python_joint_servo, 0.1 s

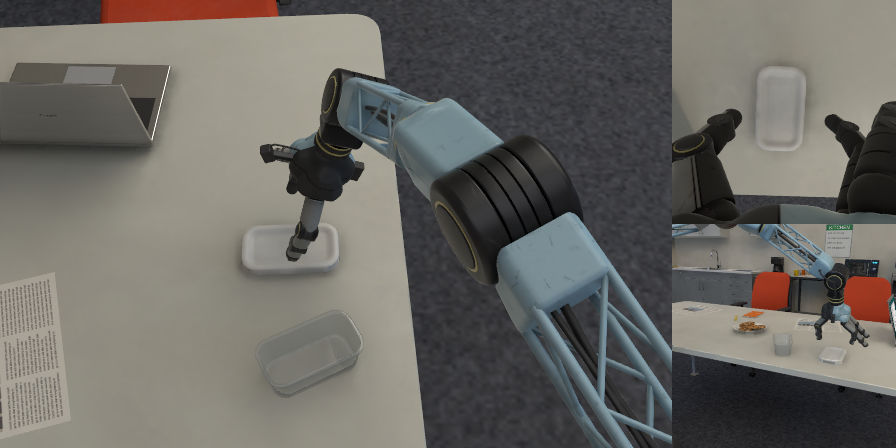R joints 17 68 -12 57 40 53 1, 950 -261 832, 26 26 -93, 71 -71 0, 116, tips 0 -71 176, 30 123 159, 0 68 178, -30 125 157. Torso joints 524. Camera 272 344 1962, 43 -44 -79, -74 -68 -2
arm.servo_j([0.289, 1.191, -0.214, 0.989, 0.698, 0.926, 0.010])
arm.gripper.move(0.116)
arm.move_thumb(0.000, -0.071, 0.176)
arm.move_index(0.030, 0.123, 0.159)
arm.move_middle(0.000, 0.068, 0.178)
arm.move_ring(-0.030, 0.125, 0.157)
torso.move(0.524)

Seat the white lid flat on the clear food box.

arm.servo_j([0.284, 1.229, -0.204, 0.975, 0.703, 0.897, 0.013])
arm.move_thumb(0.000, -0.070, 0.176)
arm.move_index(0.030, 0.126, 0.156)
